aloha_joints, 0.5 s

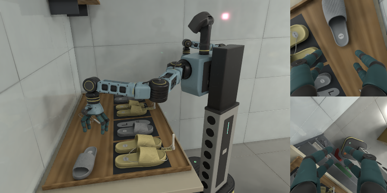R joints 97 66 -80 120 -79 102 36, 397 -245 200, 1 0 -100, -94 -34 -1, 27, tips 18 -21 131, 19 22 131, -19 21 131, -19 -21 131. L joints 99 124 -90 83 -104 97 -8, 127 725 117, -10 10 -99, 82 57 -3, 78, tips 19 47 131, 19 -47 131, -19 -47 131, -19 47 131. Torso joints 638. Base. Camera -667 1030 599, 74 -57 -37, -62 -78 -3
[1.727, 2.167, -1.579, 1.444, -1.821, 1.685, -0.138, 0.70, 0.019, 0.047, 0.131, 0.019, -0.047, 0.131, -0.019, -0.047, 0.131, -0.019, 0.047, 0.131, 1.701, 1.151, -1.401, 2.100, -1.381, 1.786, 0.631, 0.24, 0.018, -0.021, 0.131, 0.019, 0.022, 0.131, -0.019, 0.021, 0.131, -0.019, -0.021, 0.131, 0.638, 0.000, 0.000, 0.000]

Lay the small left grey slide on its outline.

[1.712, 2.047, -1.570, 1.073, -1.884, 1.629, -0.106, 0.70, 0.019, 0.047, 0.131, 0.019, -0.048, 0.131, -0.019, -0.048, 0.131, -0.019, 0.048, 0.131, 1.700, 1.152, -1.402, 2.101, -1.382, 1.785, 0.631, 0.24, 0.018, -0.022, 0.131, 0.019, 0.022, 0.131, -0.019, 0.022, 0.131, -0.019, -0.021, 0.131, 0.639, 0.000, 0.000, 0.000]
